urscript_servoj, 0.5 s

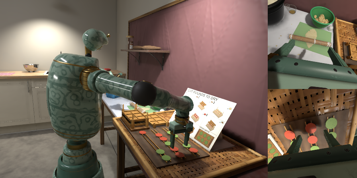R joints 99 68 -109 95 -116 85 91, 471 -422 105, -2 0 -100, -100 -2 2, 72. L joints 39 98 -52 135 38 -50 -90, 460 402 204, 77 4 -64, 5 -100 -1, 110. Torso joints 290. Base. Camera -45 -1102 563, 35 91 -21, 93 -35 3
servoj([1.7279, 1.1907, -1.9007, 1.6587, -2.0215, 1.4850, 1.5859]) # right
rq_move(88) # right
servoj([0.6769, 1.7045, -0.9128, 2.3645, 0.6718, -0.8784, -1.5744]) # left
rq_move(0) # left
set_torso([0.290])
set_base([0.000, 0.000, 0.0000])

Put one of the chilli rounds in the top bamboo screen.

servoj([1.7094, 1.1677, -1.9435, 1.6093, -1.9908, 1.4122, 1.6102]) # right
servoj([0.6773, 1.7035, -0.9113, 2.3641, 0.6746, -0.8802, -1.5759]) # left
set_base([0.000, 0.000, 0.0004])
